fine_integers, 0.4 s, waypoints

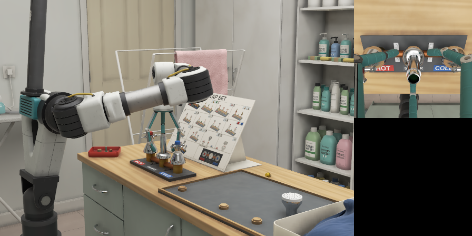R 486 -64 968, 0 1 -100, -55 -84 0, 69, tips 0 -41 199, 36 20 199, -35 21 199. Base. Camera -575 -1607 1430, 58 79 -18, 81 -59 -1
48648,-6421,96796,-30047,9000,58,6929,0,-4128,19928,3556,2014,19908,-3546,2055,19927,0,0,0

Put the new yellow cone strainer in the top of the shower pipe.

48647,-6466,105104,-30065,9000,65,6635,0,-3829,19928,3356,1915,19908,-3347,1955,19927,10,4,0
